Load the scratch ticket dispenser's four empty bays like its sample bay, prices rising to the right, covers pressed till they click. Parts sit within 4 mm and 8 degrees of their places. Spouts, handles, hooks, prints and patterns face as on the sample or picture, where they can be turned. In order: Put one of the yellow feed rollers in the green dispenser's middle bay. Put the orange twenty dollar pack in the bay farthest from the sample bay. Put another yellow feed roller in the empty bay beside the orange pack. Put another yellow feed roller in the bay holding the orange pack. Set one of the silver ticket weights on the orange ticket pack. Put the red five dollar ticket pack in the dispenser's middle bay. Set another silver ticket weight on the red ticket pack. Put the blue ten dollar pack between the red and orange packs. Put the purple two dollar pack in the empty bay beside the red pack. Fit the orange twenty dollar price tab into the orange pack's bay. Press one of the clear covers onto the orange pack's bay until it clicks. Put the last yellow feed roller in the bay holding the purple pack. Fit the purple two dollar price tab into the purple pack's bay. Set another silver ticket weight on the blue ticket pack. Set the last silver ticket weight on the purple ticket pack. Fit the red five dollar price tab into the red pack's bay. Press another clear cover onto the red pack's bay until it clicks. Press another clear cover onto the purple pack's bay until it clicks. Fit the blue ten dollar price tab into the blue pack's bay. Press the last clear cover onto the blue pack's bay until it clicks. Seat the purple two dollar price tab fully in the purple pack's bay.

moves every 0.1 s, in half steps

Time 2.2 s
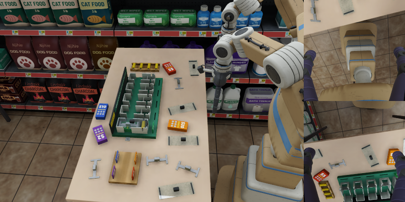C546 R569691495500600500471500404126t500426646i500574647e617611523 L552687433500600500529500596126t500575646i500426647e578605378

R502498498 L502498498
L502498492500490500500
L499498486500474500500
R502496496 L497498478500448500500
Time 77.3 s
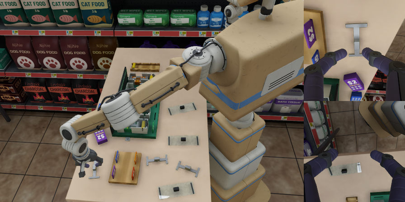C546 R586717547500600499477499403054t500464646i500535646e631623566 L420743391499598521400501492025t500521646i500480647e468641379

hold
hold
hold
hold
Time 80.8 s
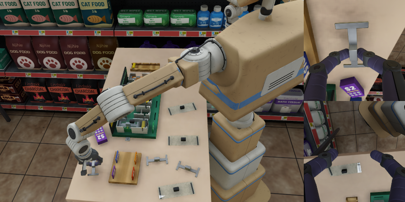C546 R586717547500600499477499403054t500464646i500535646e631623566 L418747398497598521400499494007t500510646i500487646e465641383

L529390554496530500500
L539412582494542500500
L544434608494552500500
L549454615492558500500
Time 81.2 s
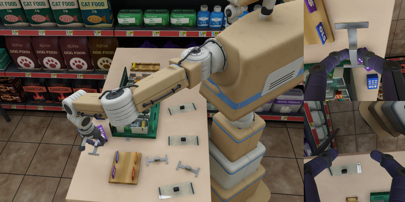C546 R586717547500600499477499403054t500464646i500535646e631623566 L424730410500598518401498516007t500510646i500487646e468636378

L551472617494564500500
L551480623496570500500
L551490621496570498500
L553494621498570498500
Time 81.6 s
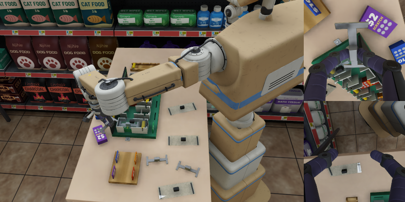C546 R586717547500600499477500403054t500464646i500535646e631623566 L435725438508599511423499564007t500510646i500487646e460637391

L553496619498570496500
L553496623500572494500e469500622
L553498621502568494500e477490628
L551496621504564494500e490478633
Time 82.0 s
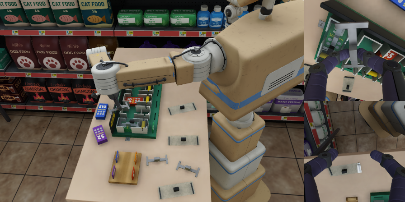C546 R586717548500600499477500403054t500464646i500535646e631623566 L444725460514599505458502591007t500510646i500487646e454637414

L551496619504558494500e504484634
L549502615504554496500e514494635
L544528598502544496500e525516625
L535552580504536496500
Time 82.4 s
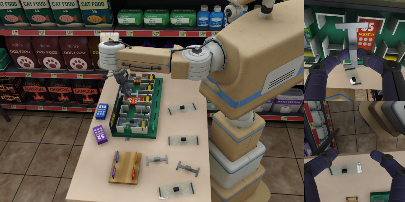C546 R586716548500600499477500403054t500464646i500535646e630623566 L454726484519598500498501600007t500510646i500487646e457636441

L520562543502520498500
L509546518
L504526500502500500500
hold
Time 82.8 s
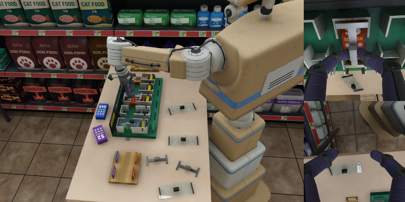C546 R586717548500600499477500403054t500464646i500535646e631623566 L457738493521598498510500599007t500510646i500487646e460642450

hold
hold
hold
L504498498
L504498498500500502500
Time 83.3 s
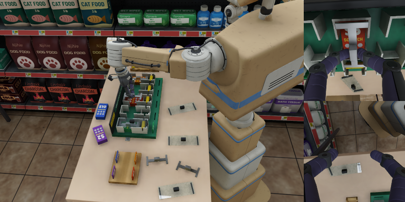C546 R586717548500600499477499403054t500464646i500535646e631623566 L457739493521598498510500599007t500510646i500487646e460642450

L506500498498500502500
L508502500
L506506498
L504508498
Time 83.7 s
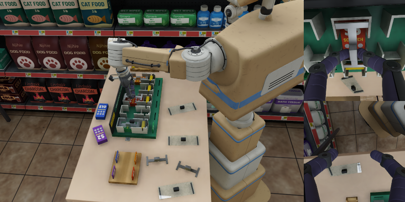C546 R586717548500600499477499403054t500464646i500535646e631623566 L458740493520598497510501599007t500510646i500487646e460643450

L502508498
L504508498
L504508498
L504508498
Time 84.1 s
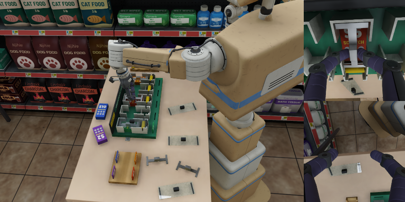C546 R586717548500600499477499403054t500464646i500535646e631623566 L458742493520598497510501599007t500510646i500487646e461645451

L502508500t500480490i500532482
L502508500
L504508498
L504508498
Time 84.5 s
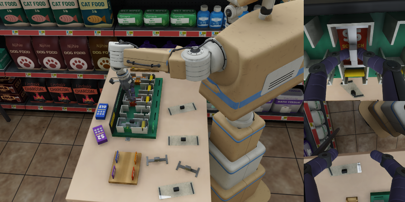C546 R586717548500600499477499403054t500464646i500535646e631623566 L458745493520598497510501599007t500510646i500487646e461646452

L504506498
L502502498
L502498498500500502500
hold
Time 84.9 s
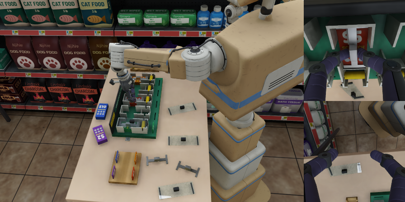C546 R586717548500600499477499403054t500464646i500535646e631623566 L458746493520598497510501599007t500510646i500487646e462647452

hold
L504498496t500487495i500520491
L504496496t500498499i500504499
L504490496t500502500i500498500
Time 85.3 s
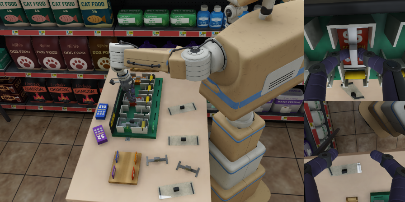C546 R586717548500600499477499403054t500464646i500535646e631623566 L458746493520598497510501599009t500512646i500486647e462647452

L504478496t500504500i500496500
L502450498t500508499i500493499
L498424496500494500500t500522499i500479499
L471412486498464504500t500524500i500477500
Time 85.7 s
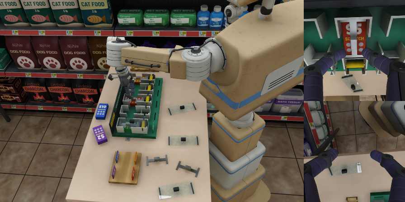C546 R586717548500600499477499403054t500464646i500535646e631623566 L457737492519598498509500600025t500521646i500479646e460642449

L442418473494432508500i500482500
L422444464494412508500
L416472461496406508500i500497500
L416490461500404506500
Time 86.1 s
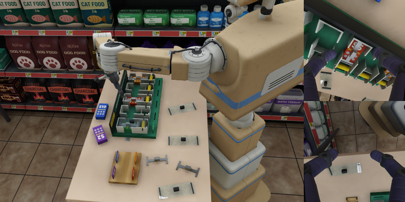C546 R586717547500600499477499403054t500464646i500535646e631623566 L440726485512599505447502585061t500539646i500462646e456637438

L418498463502402504500
L416506463502404502500
L416516463504404502500
L426546466506414502500
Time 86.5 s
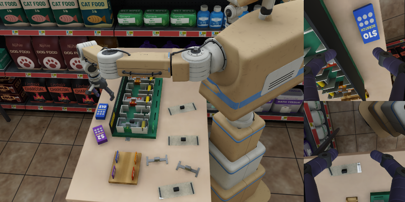C546 R586717548500600499477499403054t500464646i500535646e631623566 L422729478505599514405500532061t500539646i500461646e455640432

L442572471506432500500
L467572484504460500500
L490556495
L502528500
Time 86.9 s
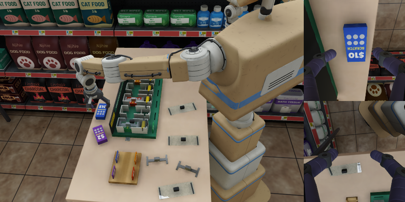C546 R586717548500600499477499403054t500464646i500535646e631623566 L415743476502599517400501508061t500539646i500461646e457649436

hold
hold
hold
L506496498
